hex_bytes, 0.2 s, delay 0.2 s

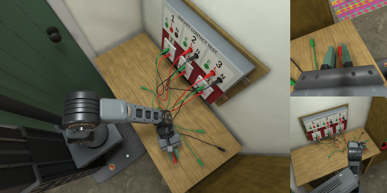R 82 717 -17, 28 50 -82, -94 -1 -33, 19. Base. Camera 1541, -7 93 36, 100 7 0

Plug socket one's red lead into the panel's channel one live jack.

7DD7F387C800800800C2B800800800
